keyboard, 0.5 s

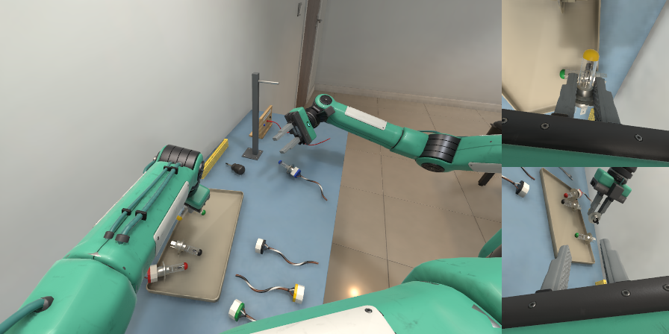R 87 383 602, -71 25 -66, -48 -85 20, 36. L -176 463 427, -18 92 35, -89 -31 34, 20. Camera 1353, -1 62 79, 100 1 0

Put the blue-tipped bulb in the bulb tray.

L> d96 r34 w56 k5 e12 l7 x19
